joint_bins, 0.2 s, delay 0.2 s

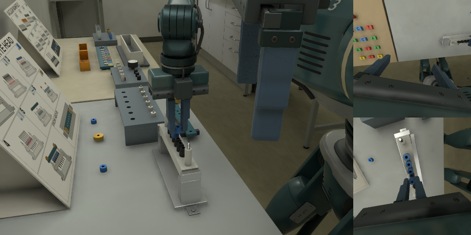R joints 114 5 -113 103 -69 67 -22, 366 38 135, 0 0 -100, -94 -34 0, 15. L joints 19 119 11 122 131 -100 33, 273 352 341, 0 0 -100, 0 -100 0, 110. Torso joints 409. Base. Camera 325 633 458, 7 -89 -46, -100 -7 0

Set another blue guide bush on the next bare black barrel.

127 128 127 128 127 127 128 0 128 128 128 128 128 128 128 255 128 128 128 128
